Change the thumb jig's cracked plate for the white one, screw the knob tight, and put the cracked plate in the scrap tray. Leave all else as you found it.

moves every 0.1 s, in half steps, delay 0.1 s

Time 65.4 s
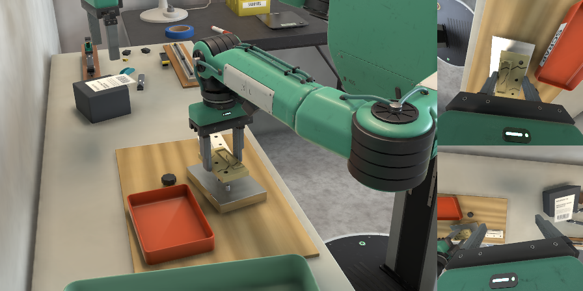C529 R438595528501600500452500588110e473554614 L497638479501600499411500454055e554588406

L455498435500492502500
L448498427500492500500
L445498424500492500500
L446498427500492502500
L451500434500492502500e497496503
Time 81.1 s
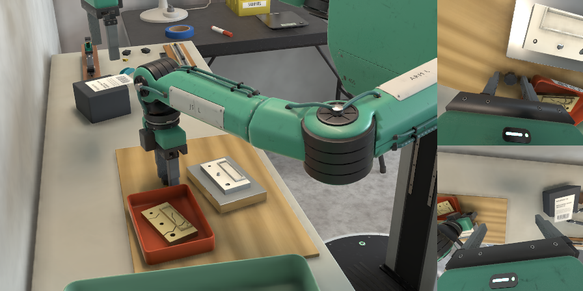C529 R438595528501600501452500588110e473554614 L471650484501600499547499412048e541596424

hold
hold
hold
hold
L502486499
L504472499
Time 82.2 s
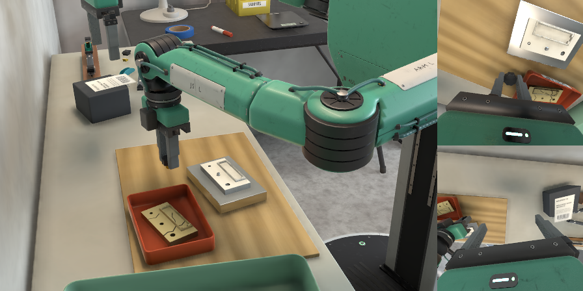C529 R438595528501600500452500588110e473554614 L472638483500600499556499417027e541590423

L543490492500430500500
L552498490500416500500e521510472
L556498491500408500500e527510468
L558498490500406500500e526512470
L556500490500408500500e526514471
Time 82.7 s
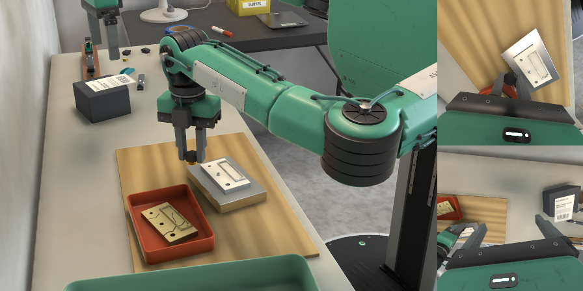C529 R438595528501600500452500588110e473554614 L485636481500600499597500475027e547591415

L550502492500418500500
L541502494500430500500
L530502495500450500500
L521504497500470500500
L511502499500486500500
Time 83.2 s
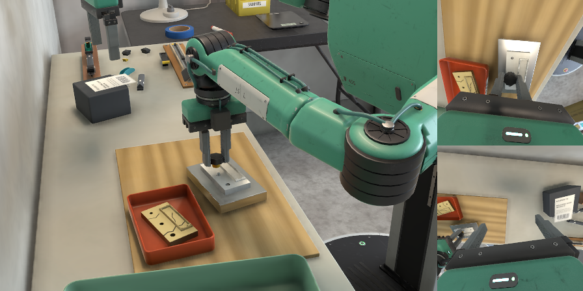C529 R438595528501600500452500588110e473554614 L495637479500600499593500537027e553595409

L504500499
hold
L502498499500500500500
hold
L500500498
L500502500
L502506500
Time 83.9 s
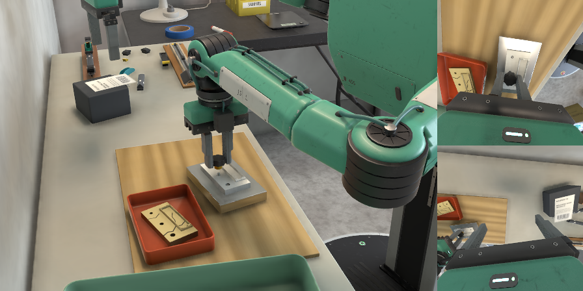C529 R438595528501600501452500588110e473554614 L496637479500600499591500541027e554595408

L502508500
L502508499
L502508499
L502508499
L502506500500504500500
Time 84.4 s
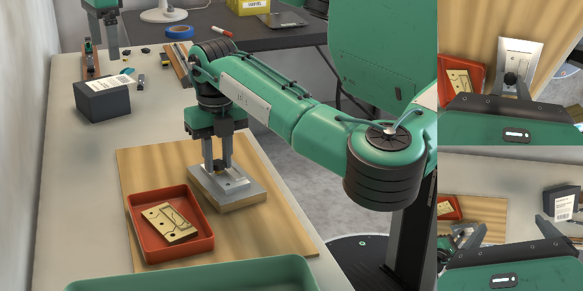C529 R438595528501600501452500588110e473554614 L496640479500600499591500541027e554597408

L502502500500528500500
L502500500500556500500
L502500500500582500500e501488496
L502500500500602500500
L502500500500610498500
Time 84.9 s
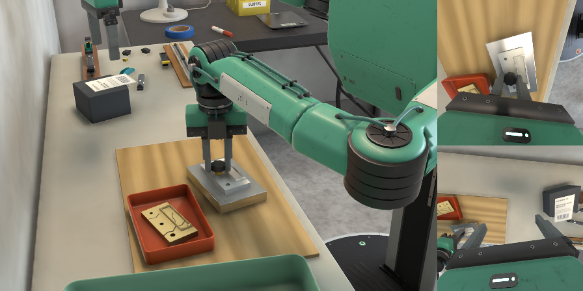C529 R438595528501600501452500588110e473554614 L496640479500600499600500494027e554596408

L502500500500610498500
L502500500500610498500e498488500
L502500500500610498500
L502500500500610498500
L502500500500610498500e498490501
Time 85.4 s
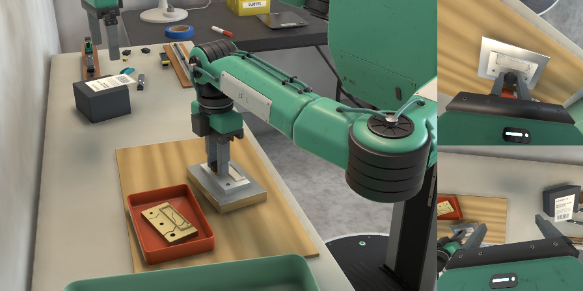C529 R438595528501600501452500588110e473554614 L496640479499600499545500411027e554593407

L502500500500610498500
L502500500499610498500
L502500500499610498500
L502500500500610498500e498492501
L502500500500612500500
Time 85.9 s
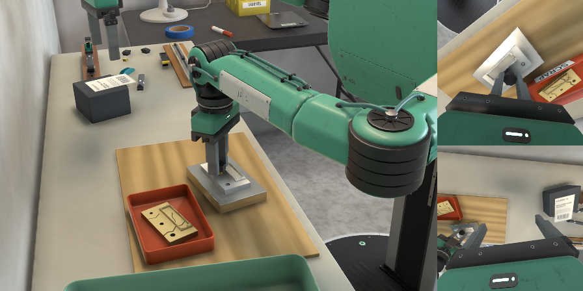C529 R438595528501600501452500588110e473554614 L496640479500600499446500416027e554591407

L502500500500612500500
L502500500500610498500e498494501
L502500500500610500500
L502498500500610498500
L502498500500610498500e498492501
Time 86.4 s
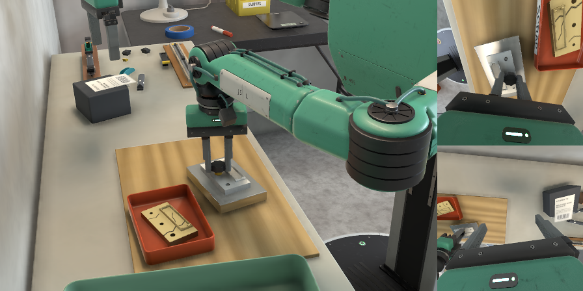C529 R438595528501600501453500588110e473554614 L496640479500600499400500504027e554588407

L502498500500610498500
L502496500500610498500
L502496500500610498500
L502494500500610498500e498488501
L502494500500610498500
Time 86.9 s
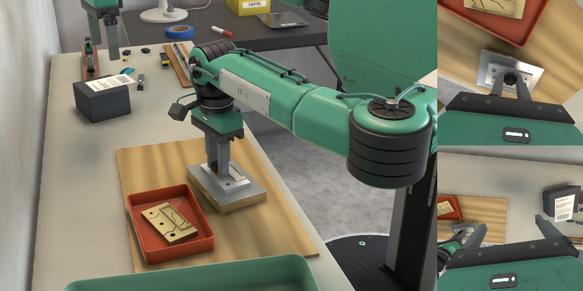C529 R438595528501600501452500588110e473554614 L496640479500600499453501588027e554587407

L502494500500610500500
L502492500500610500500
L502492500500608500500
L502492500500592500500e498488501
L502490500500570500500
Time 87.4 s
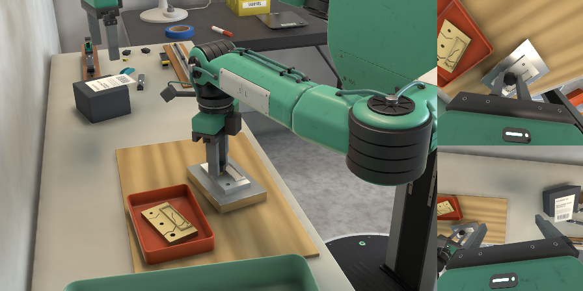C529 R438595528501600501453500588110e473554614 L496640479500600499550501587027e554586407

L502490500500540500500
L502490500500514500500
hold
hold
L502490500500500500511
hold
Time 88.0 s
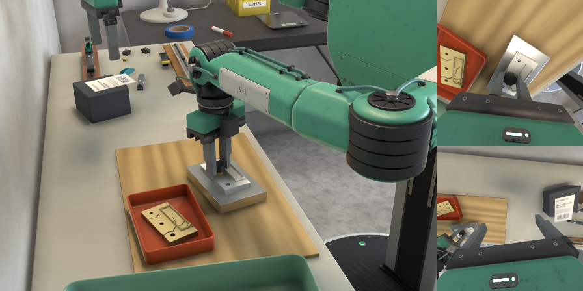C529 R438595528501600501452500588110e473554614 L496640479500600499570501571027e553584407

hold
hold
L502502499500484498500
L502502499500458500500
L502500499500430500500
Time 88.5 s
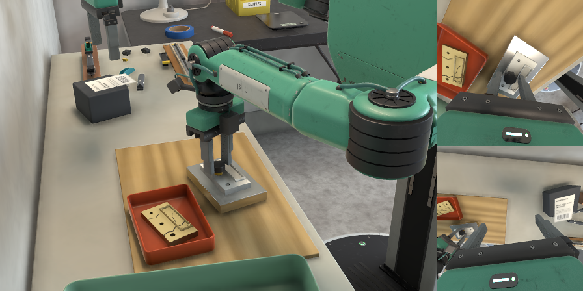C529 R438595528501600501453500588110e473554614 L496639479500600499567500574038e553584407

L504498499500408500500
L502498500500394502500
L502500500500390502500e500500500
L502500499500390500500
L502498499498390500500
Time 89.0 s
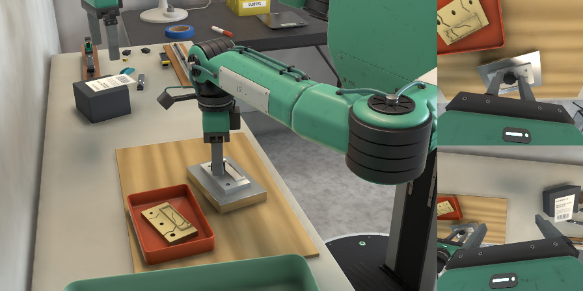C529 R438595528501600501452500588110e473554614 L496640479500600499488501599038e553585407

L502498499498390500500
L502498500500390502500
L502500499500390502500
L502500499500390502500e500506502
L502498500500388500500
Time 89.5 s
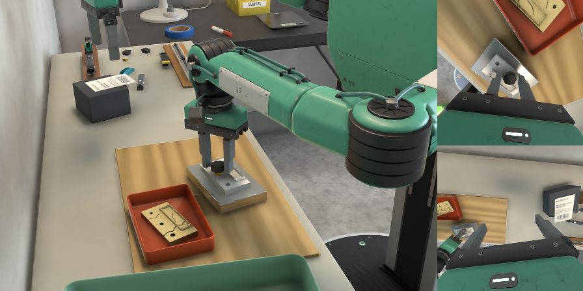C529 R438595528501600501452500588110e473554614 L496640479500600499408501540038e553587407

L504498501500388500500
L504500499500390500500e500504500
L502498499500390502500
L502498499500390502500
L502498500500390500500
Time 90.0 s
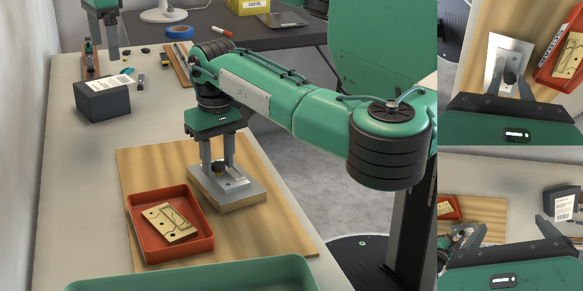C529 R438595528501600501453500588110e473554614 L496640479500600499420500440038e554588407

L502500500500390500500
L502498500500390500500e500508502
L502498499500390500500
L502498499500390500500
L502500499500390502500e500510502
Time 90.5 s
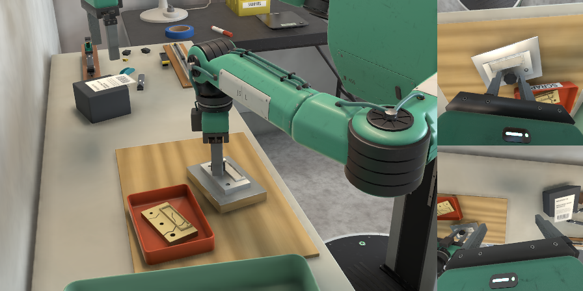C529 R438595528501600500452500588110e473553614 L496640479500600499511499401038e554591407

L502500500500390502500
L502498500500390500500
L502498499500390500500e500508502
L502498499500400502500
L502498499500418502500
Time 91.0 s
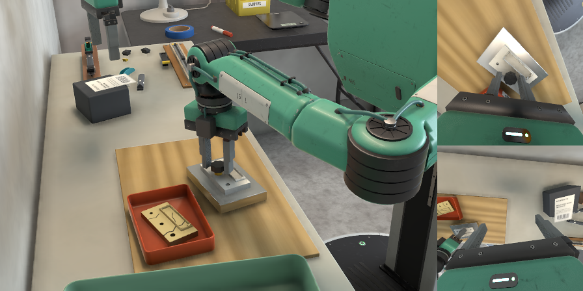C529 R438595528501600500452500588110e473554614 L496640479501600499591499459038e554593408

L504500501500444500500
L502500500500474500500
L502498500
hold
L502498499500502500479
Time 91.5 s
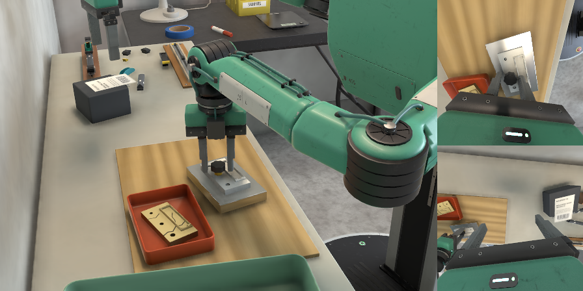C529 R438595528501600501452500588110e473554614 L496640479500600499600500501038e554595408

L502498499
hold
hold
L502498500500514500500
L502498500500540500500
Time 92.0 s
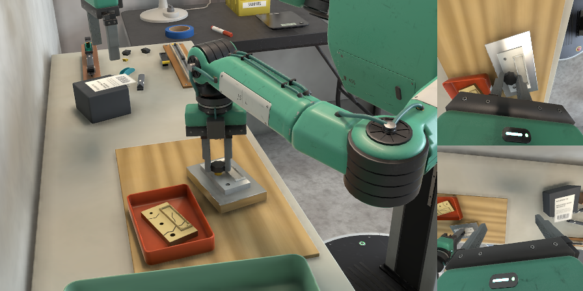C529 R438595528501600501452500588110e473554614 L496640479500600499600500501027e554595408

L502498500500570500500e498488500
L502498500500594500500
L502498500500606500500
L502498499500610498500
L502498499500610498500e501486496
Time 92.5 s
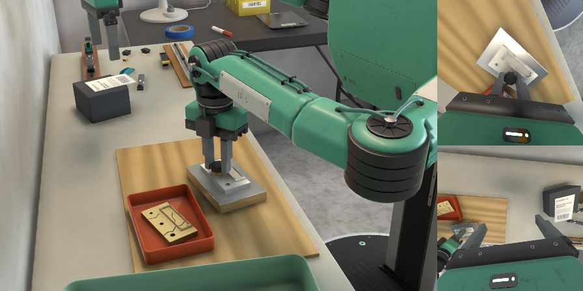C529 R438595528501600501452500588110e473554614 L496640479500600499578499437027e554593408

L502498499500610498500
L502498499500610498500
L502498499500610498500
L502498499500610498500e498490501
L502498499500610498500
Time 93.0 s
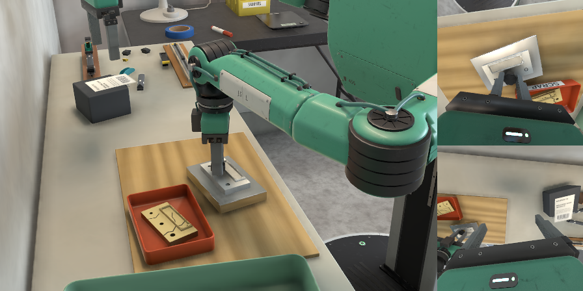C529 R438595528501600500452500588110e473554614 L496640479500600499485499401027e554590407

L502498499500610498500
L502498499500610498500
L502498499500610498500e498492501
L502498499500610498500
L502498499500610498500
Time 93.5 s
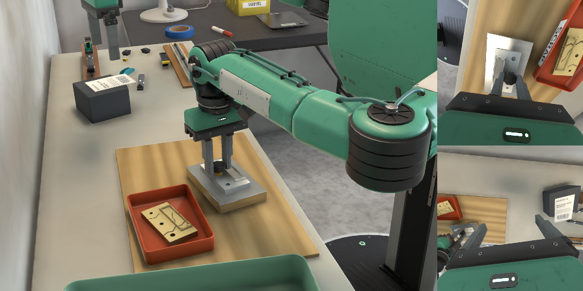C529 R438595528501600501453500588110e473554614 L496640479500600499407500463027e554588407

L502498499500612498500e497496503
L502498499500612498500
L502498499500610498500
L502498499500610498500e498492501
L502498499499610498500
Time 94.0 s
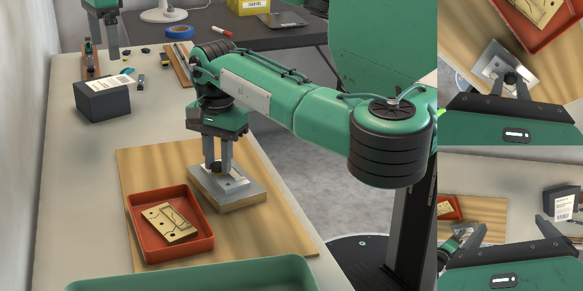C529 R438595528501600501452500588110e473553614 L496640479500600499421500562027e554587407

L502498500499610498500
L502498500499610498500
L502498500500610500500e498490501
L502498500500612500500
L502498500500602500500
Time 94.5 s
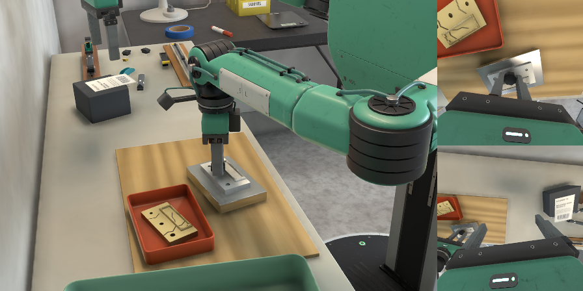C529 R438595528501600501452500588110e473554614 L496640479500600500513500599027e554585407

L502498500500582500500
L502498500500554500500
L502498500500526500500
hold
hold
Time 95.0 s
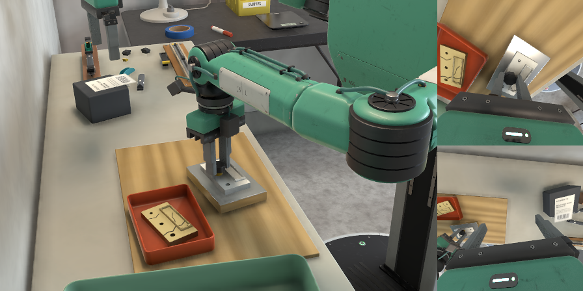C529 R438595528501600501452500588110e473554614 L496640479500600499570501571027e553585407

L502498500500498500511
hold
L502498499500500500500
L502498499
L502498499500496500500
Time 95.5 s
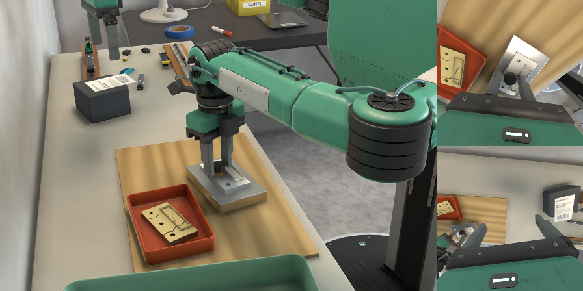C529 R438595528501600500453500588110e473554614 L496640479500600499570501571038e553585407

L502498500500472500500
L502498500500444500500e500498500
L502500499500418502500
L502500499500400502500
L502500499500392500500
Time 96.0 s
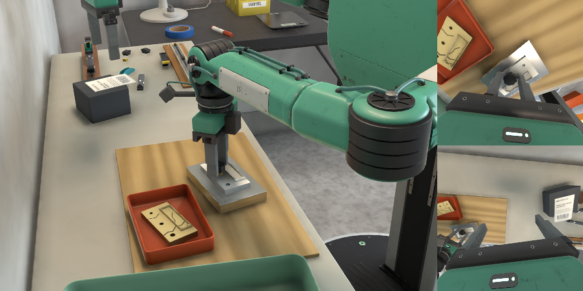C529 R438595528501600501453500588110e473554614 L496640479500600499529501596038e553585407

L502498499500390500500e500502500
L504498501500388502500
L504498501498388501500
L502498499500390500500
L502498499500390500500e500504500
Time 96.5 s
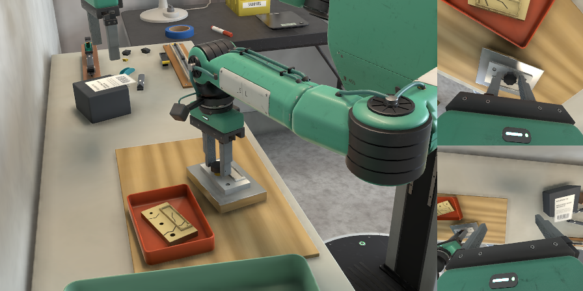C529 R438595528501600501452500588110e473554614 L496640479500600499432501573038e553586407

L502498499500390500500
L502498500500390502500
L502500500500390502500
L502498500500390500500e500504500
L502498499500390500500
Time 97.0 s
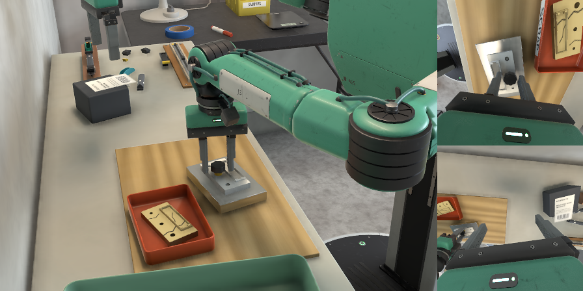C529 R438595528501600500452500588110e473554614 L496640479500600499402500478038e554588407

L502498499500390500500
L502498499500390500500
L502498499500390500500
L502498500500390502500e500506502
L502498500498390501500
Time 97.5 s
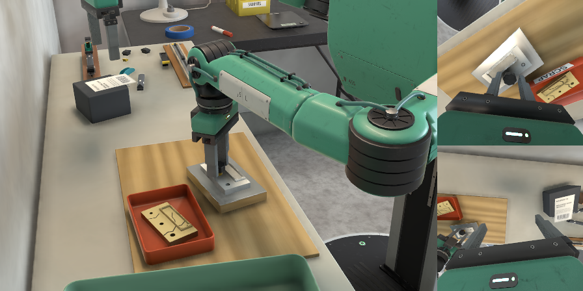C529 R438595528501600500452500588110e473554614 L496640479500600500469500405038e554590407

L502498500500390500500
L502500500500390500500
L502500499500390500500e500504500
L502498499500388502500
L502496499500388502500
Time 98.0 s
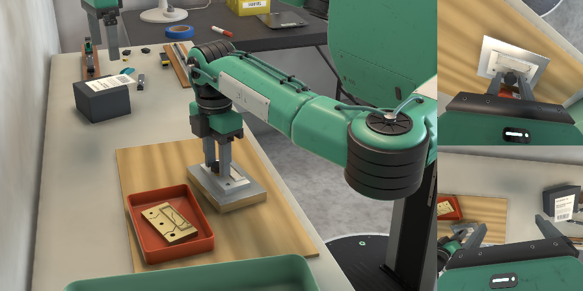C529 R438595528501600501453500588110e473554614 L495640479500600499567499425038e554592408

L504498501500394502500
L502500500500410500500
L502498499500430500500
L502498499500460500500
L504498501500486500500
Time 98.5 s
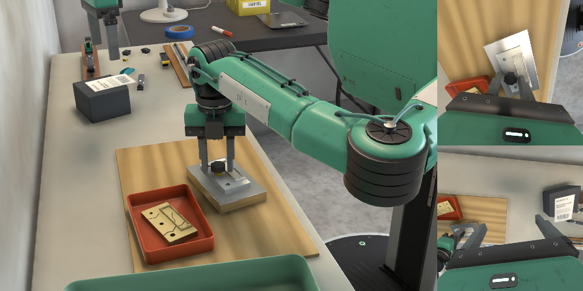C529 R438595528501600500452500588110e473554614 L496640479500600499600499498038e554595408

hold
L502498500500500502479
hold
hold
hold
L502498499500506500500
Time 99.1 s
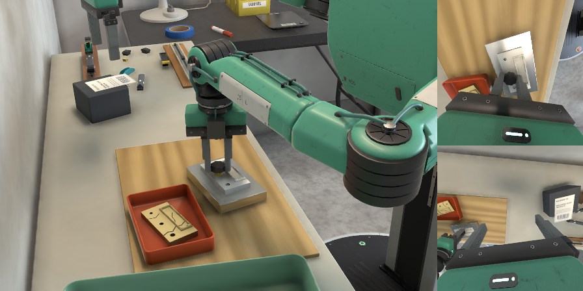C529 R438595528501600501452500588110e473554614 L496640479500600499600500501027e554595408

L502498499500528500500
L502498499500556500500e500490498
L502498499500582500500
L502498499500600500500
L502498499500608498500
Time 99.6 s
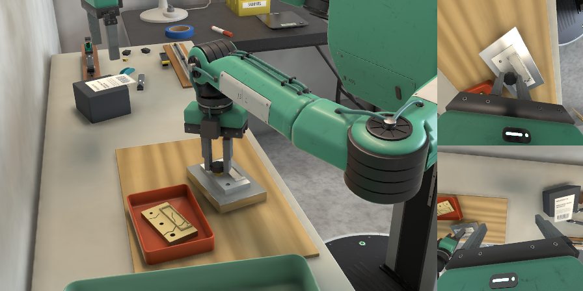C529 R438595528501600500452500588110e473553614 L496640479500600499593500463027e554593408

L502500499500610498500e498488500
L502500499500610498500
L502500499500610498500
L502500499500610498500
L502498499500610498500e498490501
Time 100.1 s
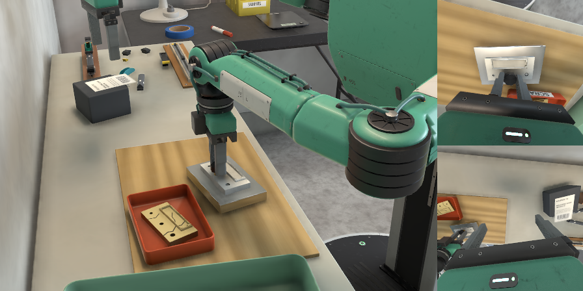C529 R438595528501600500452500588110e473554614 L496640479500600499516499401027e554591407

L502500499500610498500
L502500500500610500500
L502500500500610500500e498492501
L502500500500612498500
L502500500500612498500
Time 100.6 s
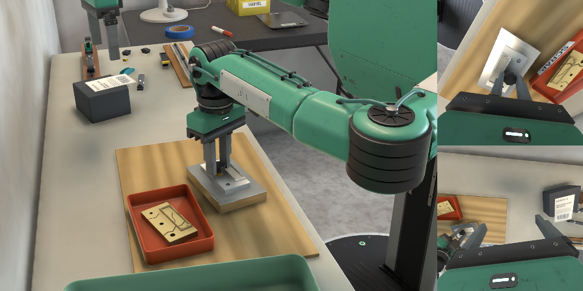C529 R438595528501600501452500588110e473554614 L496640479500600499423499436027e554589407

L502500500500610498500
L502500500500610498500e498490501
L502500500500610498500
L502500500500610498500
L502500500500610498500
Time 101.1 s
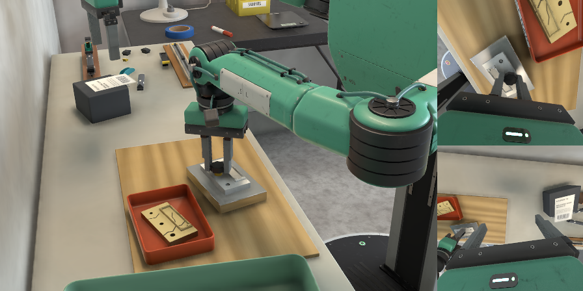C529 R438595528501600501452500588110e473554614 L496640479500600499406500534027e554587407

L502500500500612498500
L502500500499612498500e498492501
L502500500499610498500
L502500500499610498500
L502500500499610498500
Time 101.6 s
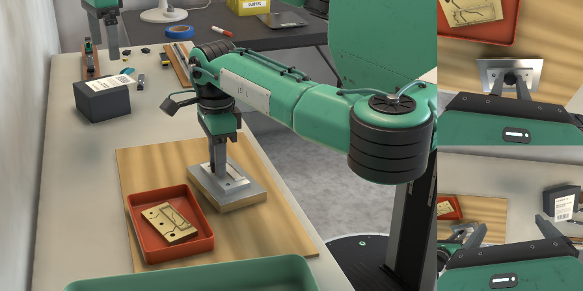C529 R438595528501600501452500588110e473554614 L496640479500600499482500598027e554585407

L502500500500608500500e497496503
L502500500500592500500
L502498499500570500500
L502498499500540500500
L502498499500514500500
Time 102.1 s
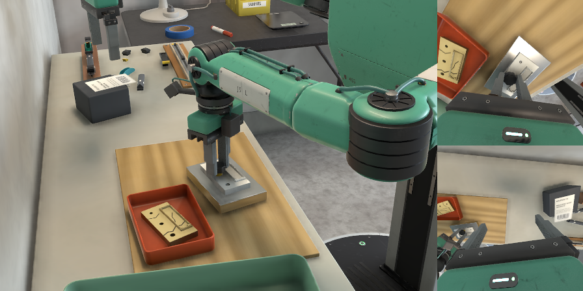C529 R438595528501600501453500588110e473553614 L496641479500600499565501576027e553585407

hold
hold
L502498500500500500511
hold
hold
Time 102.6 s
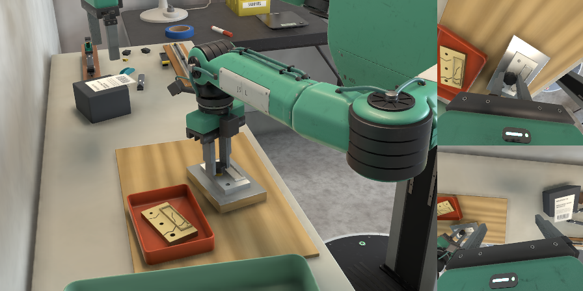C529 R438595528501600501453500588110e473553614 L496641479500600499570501571037e553585407

hold
L502498499500484500500
L502500499500458500500
L502500499500430500500e500502500
L502498499500408502500
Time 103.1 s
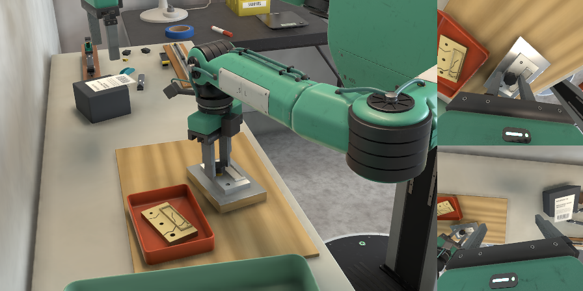C529 R438595528501600501452500588110e473553614 L496641479500600499553501585038e553585407

L502498500500394502500
L504498501500390500500e497506503
L504498499500390500500
L502498499500390502500
L502498499500390502500e500502500
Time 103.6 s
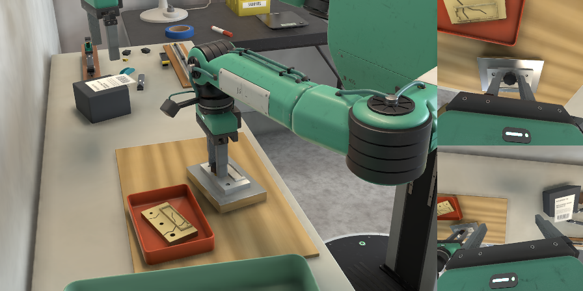C529 R438595528501600500452500588110e473554614 L496640479500600499458501591038e553586407

L502498500500390500500
L502498500500390500500
L502500500500390500500
L502500499500390500500
L502498499500390500500e500500500
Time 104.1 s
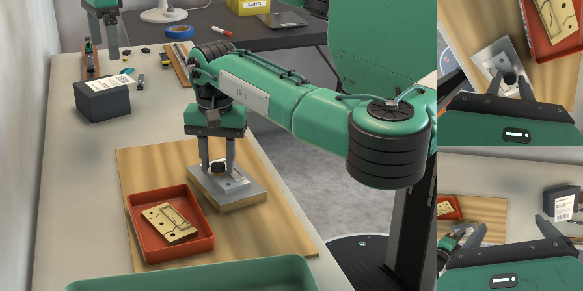C529 R438595528501600500452500588110e473554614 L496641479500600500400500510038e554588407

L502498499498388501500
L502498500498388501500
L502498500500390500500
L502498499500390500500
L502500499500390502500
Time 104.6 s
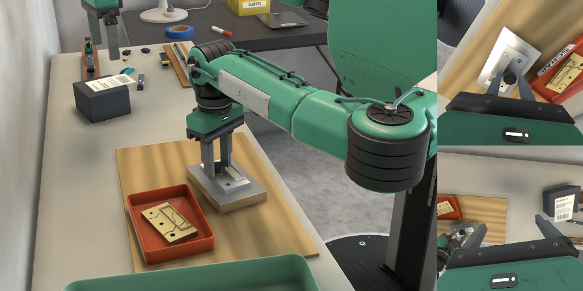C529 R438595528501600500452500588110e473554614 L496641479501600499442500419038e553589407

L502498500500390502500e500508502
L504498501500390500500
L504498501500390500500
L502500499500390502500e500508502
L502498499500390502500
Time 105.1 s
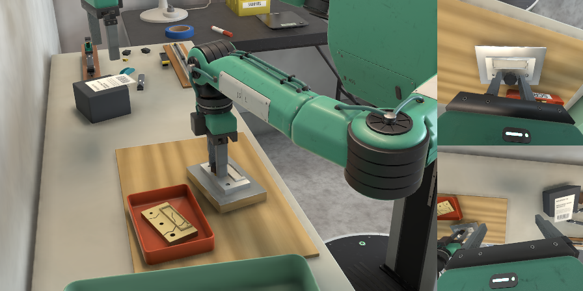C529 R438595528501600501453500588110e473554614 L496641479501600499541499409038e553592408

L502498499500390502500
L502498500500390502500e500510502
L502498500500400500500
L502498499500418500500
L502498499500444500500
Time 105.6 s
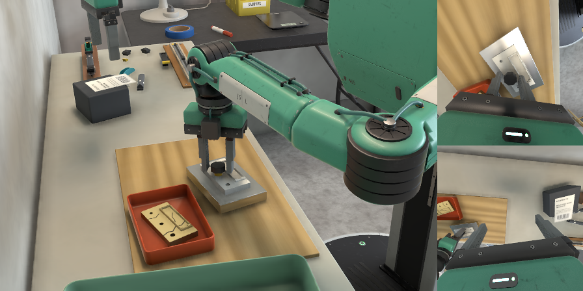C529 R438595528501600500453500588110e473554614 L496641479501600499599499483038e554594408

L502498500500474502500
hold
hold
L502498499500500500479
hold
hold
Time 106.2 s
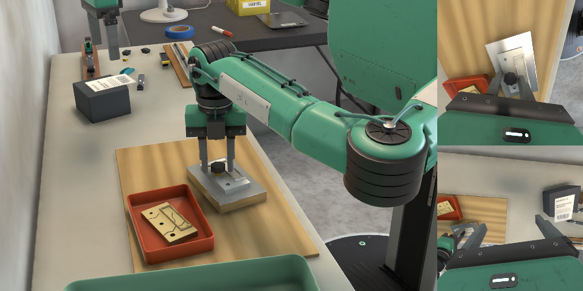C529 R438595528501600500452500588110e473554614 L496641479500600499600500501038e554595408

hold
L502498500502516500500
L502498500502542500500
L502498500500570500500e501488496
L502498500500594500500
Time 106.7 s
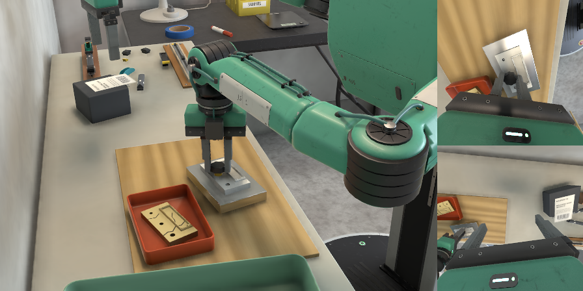C529 R438595528501600501452500588110e473554614 L496641479500600499599500487027e554595408

L502498499500606500500
L502498499500610498500
L502498499500610498500e498492501
L502498500500610498500
L502498500500610498500e498486500
